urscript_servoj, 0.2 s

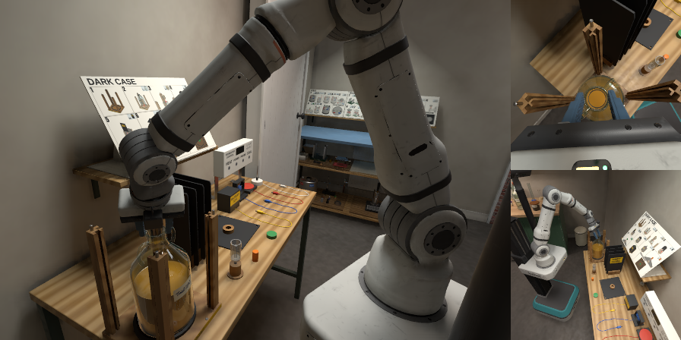R joints -57 23 111 -43 45 108, 427 376 268, 48 -14 -87, -33 -94 -3, 41. Torso joints 508. Base. Camera -82 525 586, 73 -60 -34, -62 -78 4
servoj([-1.0022, 0.4005, 1.9390, -0.7429, 0.7909, 1.8787])
rq_move(159)
set_torso([0.508])
set_base([0.000, 0.000, 0.0000])

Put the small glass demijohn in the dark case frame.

servoj([-0.9992, 0.4151, 1.9411, -0.7516, 0.7796, 1.8885])
rq_move(113)
